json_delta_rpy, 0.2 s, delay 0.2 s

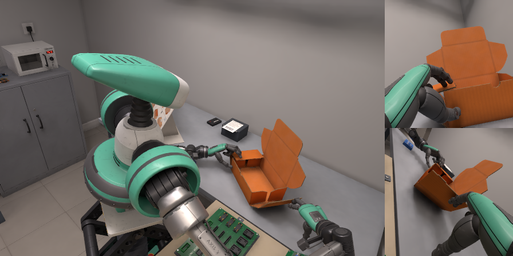R 515 -318 85, 24 36 -90, 19 89 41, 96, tips 15 -12 123, 24 106 124, 7 106 125, -10 40 66, -22 39 60. L 503 73 69, 58 -66 -49, -65 -1 -76, 53, tips 15 -13 125, 24 -80 126, 6 -81 125, -10 -40 66, -21 -39 60. Base. Camera -129 -663 843, 39 75 -54, 90 -44 5

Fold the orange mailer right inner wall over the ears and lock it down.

{"right": {"position": {"x": 6.1, "y": 25.4, "z": 5.5}, "rotation": {"roll": 2.9, "pitch": 1.1, "yaw": 1.6}, "grip": 0.78, "thumb": {"thumb_x": 0.2, "thumb_y": 16.2, "thumb_z": 2.1}, "index": {"index_x": -0.3, "index_y": -7.7, "index_z": 2.0}, "middle": {"middle_x": -0.1, "middle_y": -8.9, "middle_z": 1.1}, "ring": {"ring_x": 0.3, "ring_y": -0.7, "ring_z": -2.5}, "little": {"little_x": 0.8, "little_y": 0.0, "little_z": -3.0}}, "left": {"grip": 0.40}}
